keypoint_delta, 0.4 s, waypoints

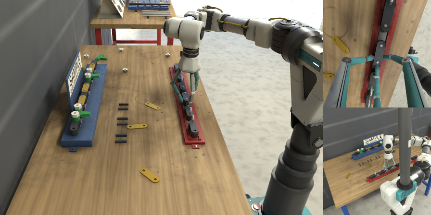R 115 630 1055, -1 100 3, 97 1 -25, 22, tips 0 -16 199, 16 10 199, -15 9 199. Base. Camera 666, 1 53 85, 100 -3 0

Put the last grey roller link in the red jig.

R500504500504500499496500501t500500500i501500501m499500500 B500500500
